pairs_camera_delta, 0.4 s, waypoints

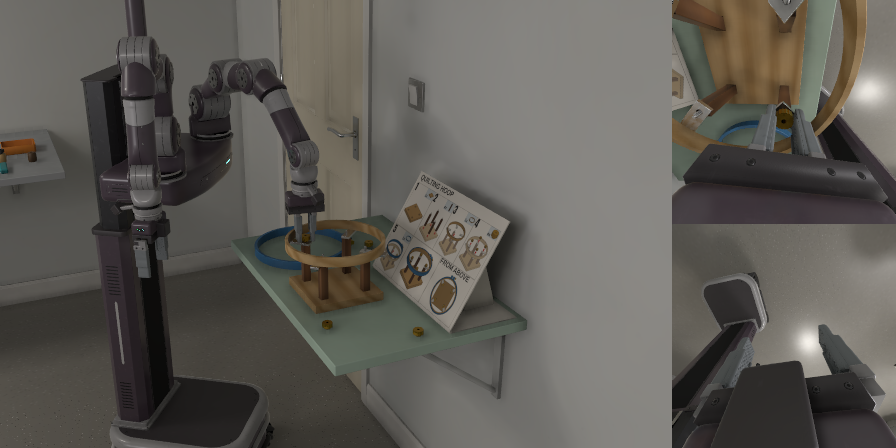R -443 96 1987, 1 93 37, -21 37 -91, 94. L -80 32 2146, 1 93 37, -97 10 -22, 25. Base. Camera 972, -1 -93 -37

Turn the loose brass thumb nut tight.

R: position x=+0 y=+0 z=+0 | L: position x=+1 y=+0 z=+1 rotation rx=+0.3 ry=+45.9 rz=+18.4 grip=-25 | base forward=+0 left=+0 turn_left=+0.0
